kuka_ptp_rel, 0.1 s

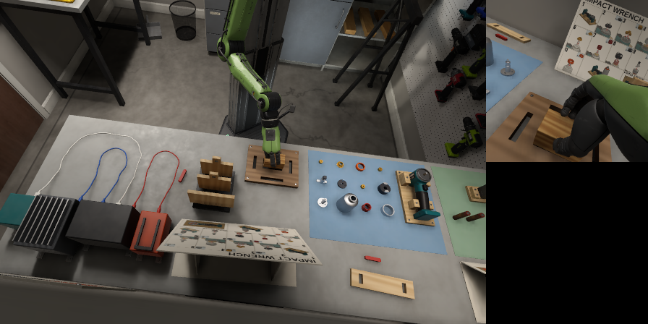R joints -2 19 95 -52 49, 507 -301 76, 22 16 -96, 80 -60 8, 37, tips 15 19 124, 23 69 125, 6 74 126, -9 33 67. Torso joints 926. Base. Camera 827 -716 940, -37 29 -88, 50 86 7

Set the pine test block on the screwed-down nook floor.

PTP_REL {A1 0.04, A2 -0.03, A3 -0.15, A4 0.13, A5 -0.03}
GRIP(22.7)
